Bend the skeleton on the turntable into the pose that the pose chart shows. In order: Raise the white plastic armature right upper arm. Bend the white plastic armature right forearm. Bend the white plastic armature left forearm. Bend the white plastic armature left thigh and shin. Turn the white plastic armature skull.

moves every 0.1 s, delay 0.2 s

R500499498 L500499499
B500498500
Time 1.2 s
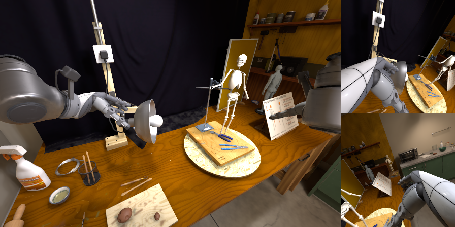C529 R601554353497560580600495507104t509490633i525612635m507613635r489613631e640507258 L464552347575562523532497405104t509510633i525388635m506387635r489387631e362557281 E493529

B500494502
B500487504
B500481505
L503499499 B501475506
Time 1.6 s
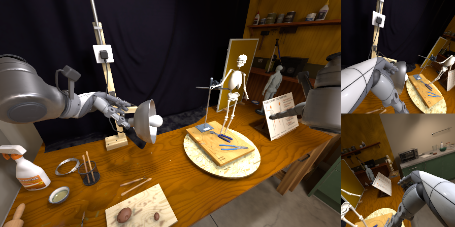C529 R601554353498560580600495507104t509490633i525612635m507613635r489613631e640507258 L464552347575562523532497405104t509510633i525388635m506387635r489387631e362557281 E493529

B501469508
B501462510
B501457512
B501452513
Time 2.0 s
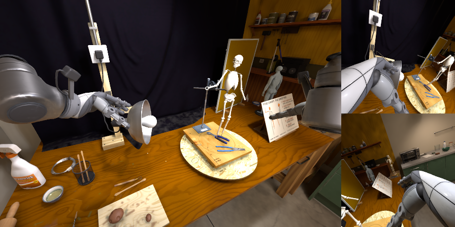C529 R601554353498560580600495507104t509490633i525612635m507613635r489613631e639507258 L464552347575562523532497405104t509510633i525388635m506387635r489387631e360557281 E493529

B501448514
B502444515
B502440516
B502436517
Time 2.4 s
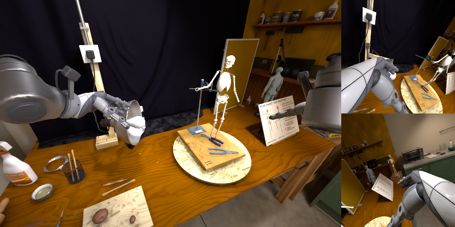C529 R601554353498560580600495507104t509490633i525612635m507613635r489613631e637507257 L464552347575562523532497405104t509510633i525388635m506387635r489387631e359557282 E493529

B502434518
B502432518
B502430519
B502428519
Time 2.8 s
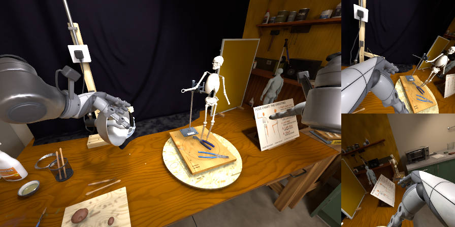C529 R601554353498560580600495507104t509490633i525612635m507613635r489613631e637507257 L464552347575562523532497405104t509510633i525388635m506387635r489387631e359557282 E493529

B503428519
B503428519
B502429519
B502430519
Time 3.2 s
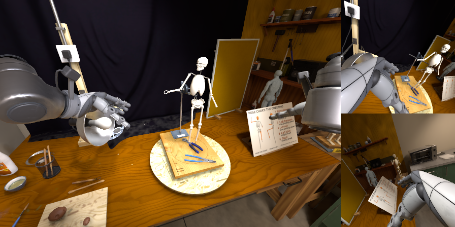C529 R601554353497560580600495507104t509490633i525612635m507613635r489613631e636507257 L464552347574563523532497405104t509510633i525388635m506387635r489387631e358557282 E493529

B502432518
B502434518
B502437517
B502440516
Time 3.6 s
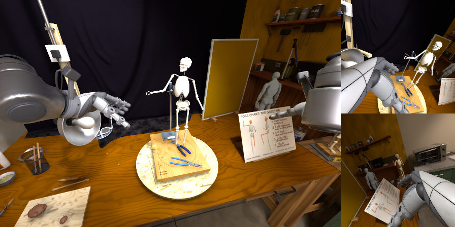C529 R601554353497560580600495507104t509490633i525612635m507613635r489613631e636507257 L464552347574563523532497405104t509510633i525388635m506387635r489387631e358557281 E493529

B502444515
B501449514
B501454512
B501458511
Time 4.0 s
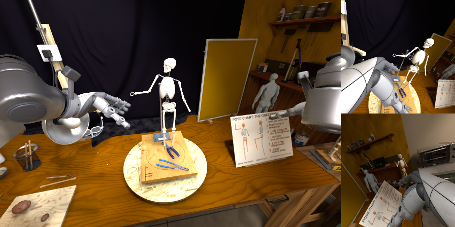C529 R601554353497560580600495507104t509490633i525612635m507613635r489613631e637507257 L464552347574563523532497405104t509510633i525388635m506387635r489387631e359557281 E493529

B501464510
B501470508
B501476506
B500482505
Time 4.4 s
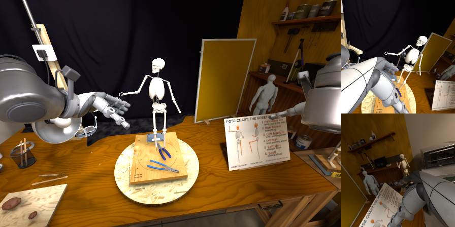C529 R601554353497560580600495507104t509490633i525612635m507613635r489613631e638507258 L464552347574563523532497405104t509510633i525388635m506387635r489387631e359557281 E493529

B500488503
hold
hold
hold
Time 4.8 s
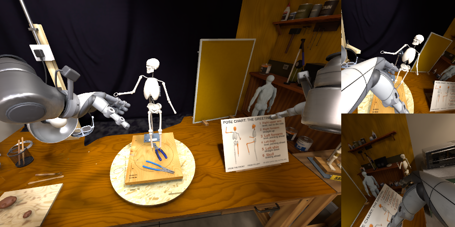C529 R601554353497560580600495507104t509490633i525612635m507613635r489613631e639507258 L464552347574563523532497405104t509510633i525388635m506387635r489387631e361557281 E493529

hold
hold
hold
hold
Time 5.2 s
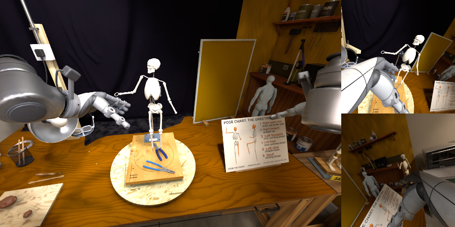C529 R601554353498560580600495507104t509490633i525612635m507613635r489613631e640507258 L464552347575562523532497405104t509510633i525388635m506387635r489387631e362557281 E493529

hold
hold
R500500498 L499500499
R500504498e498502501 L500504499e500506501
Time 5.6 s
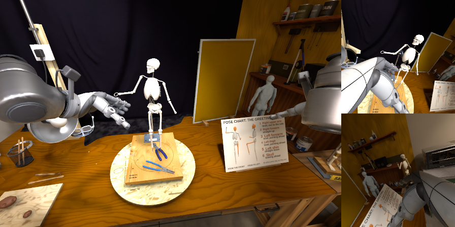C529 R601554353497560580600495507104t509490633i525612635m507613635r489613631e640507258 L464552347574563523532497405104t509510633i525388635m506387635r489387631e362557281 E493529

R500510498e498509501 L500510499e501512501
R500516499e498515500 L500516498e500518501
R500521499e498519501 L499521499e500522500
R500525498e498519502 L499526499e500526499
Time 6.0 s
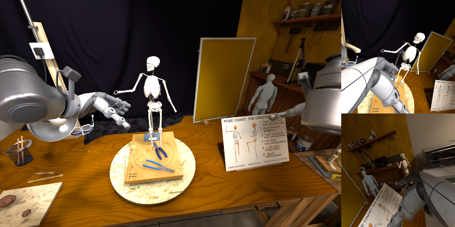C529 R601554353497560580600495507104t509490633i525612635m507613635r489613631e640506259 L464552347574563523532497405104t509510633i525388635m506387635r489387631e362557281 E493529

R500524498e497517502 L499525499e500525499
R500520499e498517501 L500521498e500522500
R500519498e498518500 L500519498e501521501
R501519498e498519500 L500519498e501522501
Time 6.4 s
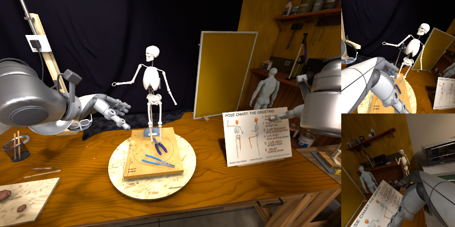C529 R601556353498560580600495507104t509490633i525612635m507613635r489613631e640505259 L464554347575562523532497405104t509510633i525388635m506387635r489387631e362557281 E493529

R500519498e499519500 L500520499e501522501
R500519499e499519501 L500520499e500521501
R500521499e498518501 L499521499e500522500
R500521498e498519501 L499521499e500523500
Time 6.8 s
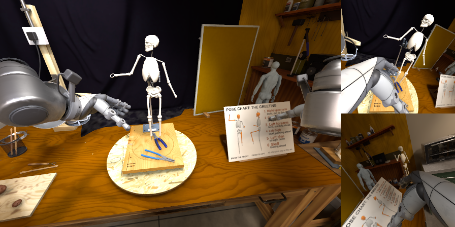C529 R601555353497560580600495507104t509490633i525612635m507613635r489613631e640505259 L464554347574563523532497405104t509510633i525388635m506387635r489387631e362557281 E493529

R500520498e499519501 L500520499e500522501
R500518498e499518501 L500518498e501520501
R500517499e498517500 L500518498e500520501
R500516499e499519500 L500517499e501520501
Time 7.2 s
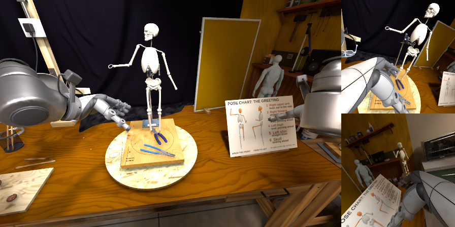C529 R601556353498560580600495507104t509490633i525612635m507613635r489613631e640505259 L464554347575562523532497405104t509510633i525388635m506387635r489387631e362557281 E493529

R500513498e500521499 L499514499e501518502
R500508498e500513499 L499508499e501512502
hold
hold
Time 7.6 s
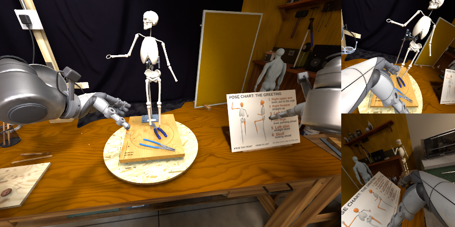C529 R601554353497560580600495507104t509490633i525612635m507613635r489613631e640506259 L464552347575563523532497405104t509510633i525388635m506387635r489387631e362557281 E493529

hold
L500500499
hold
E503495
E512477
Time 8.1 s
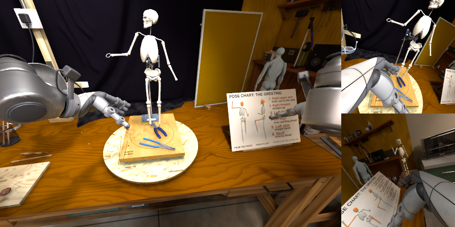C529 R601554353498560580600495507104t509490633i525612635m507613635r489613631e640507259 L464552347575562523532497405104t509510633i525388635m506387635r489387631e362557281 E493529

E524454
E530443
E525453
hold
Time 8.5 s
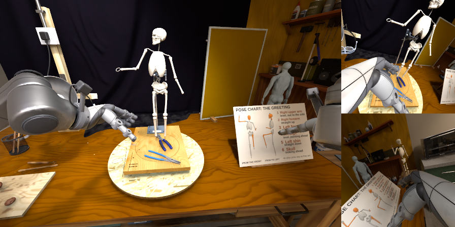C522 R608556346502560580600495501104t509490633i525612635m507613635r489613631e641509249 L471554348576563519526497404104t509510633i525388635m506387635r489387631e365560289 E496522

hold
hold
hold
hold
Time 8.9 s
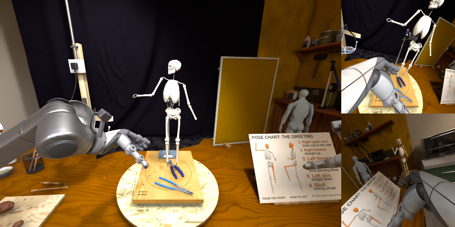C515 R616559338508560580600495494104t509490633i525612635m507613635r489613631e643512239 L480557349577562514520497402104t509510633i525388635m506387635r489387631e370563297 E500515

hold
R497500501499497499500m500499500r500499500 L500500498494500495500t500499500i500501500m500501500r500501500
R492501503498494497500t501504501i500496501m500496500r500496500 L501499497488499491500t501496501i500504501m500504500r500504500
R487502505496490495500t501507501i500493501m500492500r500493500 L501499497483498488500t501493501i500507501m500508500r500508500
R483504507495487494500t502510500i500490500m500490500r500490500 L500498497481498485500t501491500i500509500m500510500r500510500
R481505507494485494500t502510500i500490500m500489500r500489500 L500495498479498482500t502490500i500510500m500511500r500511500
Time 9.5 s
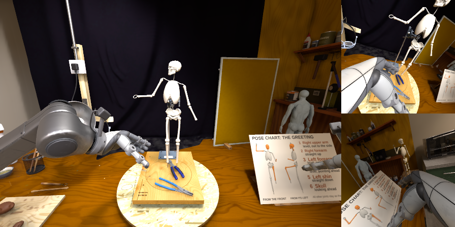C515 R615560339506561579600493498104t509491633i525611635m507611635r489612631e642511239 L480557349581558509520487403103t509508633i525389635m506389635r489388631e370565298 E500515

R480505506494483494500t502510500i500491499m500489500r500489500 L500493498477498481500t502490500i500510500m500511500r500510500
R481505506495483494500t502510500i500491500m500489500r500489500 L501491499476498480500t502490500i500510500m500511500r500511500
R483505505495483495500t502510500i500490500m500489500r500489500 L501489500476497479500t502490500i500511500m500511500r500511500
R483504504496483495500t502510500i500489500m500489500r500489500 L500487502476496479500t502489500i500510500m500511500r500511500
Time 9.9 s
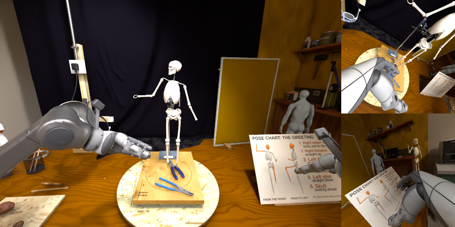C515 R606563342495568573597485521079t511503634i525598636m506598635r489599631e640509240 L481555348593536496515453413079t511497634i525401636m506402635r489401631e371571298 E500515

R484503503497483495500t500503500i500498500m500499500r500495500 L500486503477496479500t502490500i500510500m500511500r500511500
R484503503497483495500t501518498i499490499m500495499r500496500 L500485505478495479500t502490500i500510500m500511500r500511500
R484503504497482496500t500499500i500498500m500498500 L500485506478495479500t501491500i500511500m500511500r500511500
R484503504498482496500t500501500i500497500m500496500e516530500 L500485507478494478500t501491500i500506500m500505500r500505500
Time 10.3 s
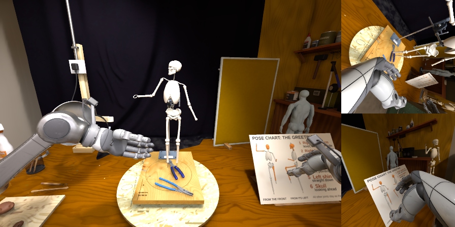C515 R598565344483573566587479545056t513514634i525587636m506586635r489586631e643512239 L482548349600503494499423436053t513484634i525415636m506416635r489415631e373579298 E500515

R483502504500482496500e517536503 L500485507477494478500t501492500i500506500m500505500r500505500
R482502504500482496500 L500484507477494479500t500497500i500505500m500503500r500503500
R482503504500483496500t500501500e500500501 L501485507477494479500t500497500m500503500r500503500
R479503505500483496500e489477502 L501486507478495478500t500494499i500506499m500503500
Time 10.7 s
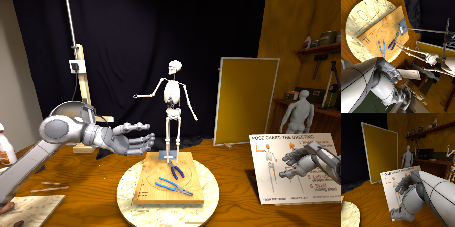C515 R590567346472577558570475567050t513517634i525584635m506584635r489584631e649524239 L482540352595471508476410464032t515473634i525424636m506425635r489425631e376587298 E500515

R476503506500482495500 L501487506478495478500t500499500i500500499m500501500
R474503508500482494500 L501488506477496479500i500499500
R473504508499483494500 L502488504477498479500
R472505509498484494500 L503488503477499479500t500501500
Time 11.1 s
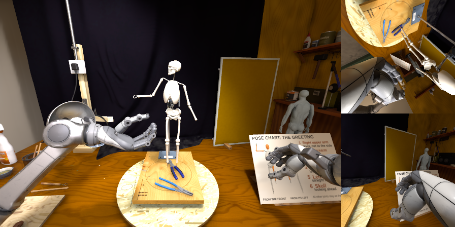C515 R581569348464579549548471583049t513518634i525584635m506584635r489584631e645517240 L482533357581448529448415492022t515469634i525431635m506429635r489427631e379593299 E500515

R472507509496484493500 L504489503476499479500
R472507508494484492500e462465527 L504489502477501479500
R473507507493485491500e458467527 L503490502477502478500
R475506507493486491500e458472527 L504490502477503478500
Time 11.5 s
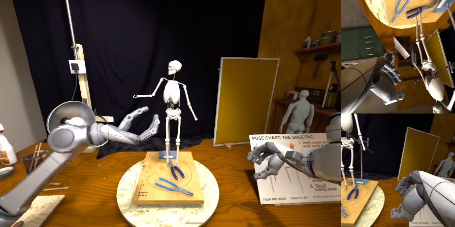C515 R569572352462585537523470593049t513518634i525584635m506584635r489584631e632500248 L482528360561440552424437517026t515471634i525428636m506429635r489428631e382596299 E500515

R476504509493487491500 L504490502477504479500
R477503509493488491500 L504490502478505479500
R478504506492487491500 L505490504478506479500
R478503505492486491500 L504490507478506478500
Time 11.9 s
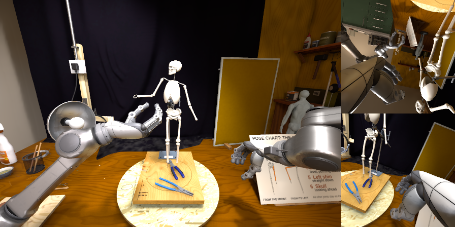C515 R559575355469593520499479598049t513518634i525584635m506584635r489584631e618490259 L484524363544444570410475537026t515471634i525428636m506429635r489428631e385598301 E500515

R477503505493486491500e497516529 L501489509479506478500
R475504504494487490500e491513530 L500489511480505477500
R474505504494487490500e487511531 L499488513480504477500
R476507505495488492500e491518533 L499487513483504479500
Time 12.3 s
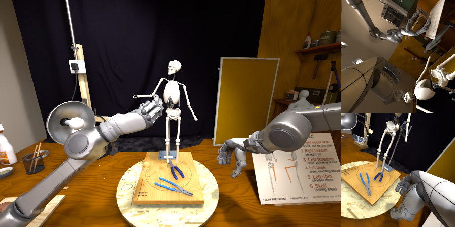C515 R549577357481598504477492597049t513518634i525584635m506584635r489584631e619498270 L484520367535457583413519546026t515471634i525428636m506429635r489428631e387597303 E500515

R479509505496489493500e501535535 L499488512486503481500
R486509504497491494500e509547533 L499488513487501482500
R494504502e508534520 L499486516486500479500
L498484516487500477500
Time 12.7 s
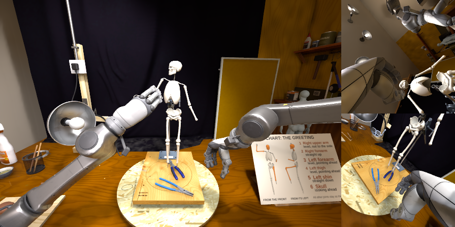C515 R540580359495600494459504591049t513518634i525584635m506584635r489584631e616506284 L484516373528470591428557541026t515471634i525428636m506429635r489428631e389594306 E500515

R499498498 L498490508492500485500
L499496501
hold
hold
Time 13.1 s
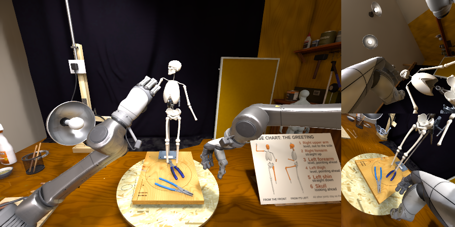C515 R538582360498600492456506590049t513518634i525584635m506584635r489584631e618515288 L483511380522480595448581529026t515471634i525428636m506429635r489428631e394592310 E500515

hold
hold
R499498498 L499498497
L499497497
hold
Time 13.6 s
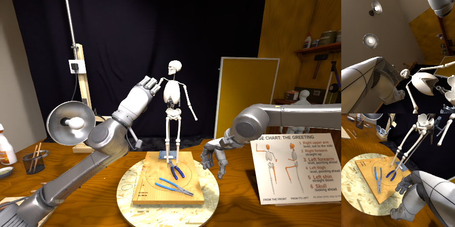C515 R538582360498600493456506590049t513518634i525584635m506584635r489584631e618515288 L483511380522480596448581529026t515471634i525428636m506429635r489428631e395592311 E500515

hold
hold
R500499498
R502497498500500499500
R506495498501500498500 L500499498
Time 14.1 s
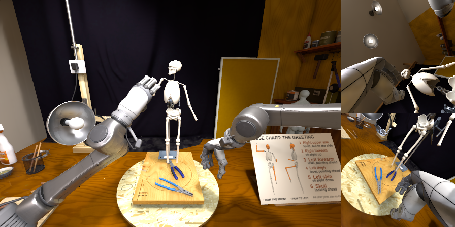C515 R538581359498600493456506590049t513518634i525584635m506584635r489584631e618514288 L483511380522480596448581529026t515471634i525428636m506429635r489428631e394592311 E500515

R510492497501501498500
R514489496502502497500
R518486495502503496500e503489488
R522484494503504495500e503486484
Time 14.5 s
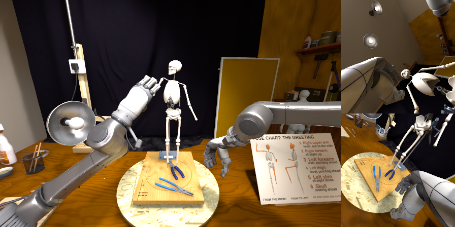C515 R542579359500600494457506590049t513518634i525584635m506584635r489584631e619513286 L483511380522480596448581529026t515471634i525428636m506429635r489428631e395592311 E500515

R525481492503505495500e506487481
R528480490503505495500e508488479
R532478489503505494500e509489476
R534477486503506494500e510490473
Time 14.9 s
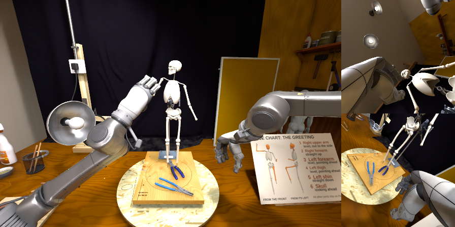C515 R552572357507600498463504593049t513518634i525584635m506584635r489584631e622508278 L483511380522480596448581529026t515471634i525428636m506429635r489428631e395592311 E500515

R535477483503507495500e512492471
R536478481503508496500e513495469
R536479479503508496500e514499468
R535481477503508497500e515502468
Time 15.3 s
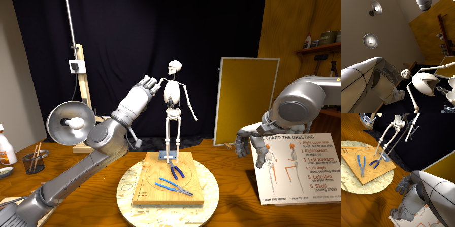C515 R568563351514599502472502596049t513518634i525584635m506584635r489584631e628504266 L483511380522480595448581529026t515471634i525428636m506429635r489428631e395592311 E500515

R533484476503508498500e516506469
R531488475502508499500e516511472
R527492475501507500500e516515475
R523496476501506501500e517519478
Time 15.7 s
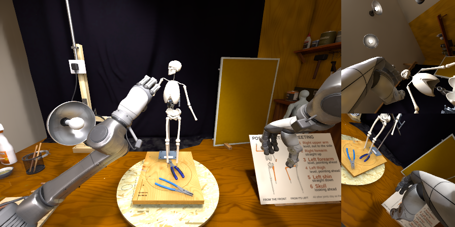C515 R583555342517598506484497599049t513518634i525584635m506584635r489584631e636506251 L483511380522480595448581529026t515471634i525428636m506429635r489428631e394592311 E500515

R518499477501505502500e516522482
R512503479500503502500e515524488
R506506481500501502500e514526494
R501508484500500503500e512527498
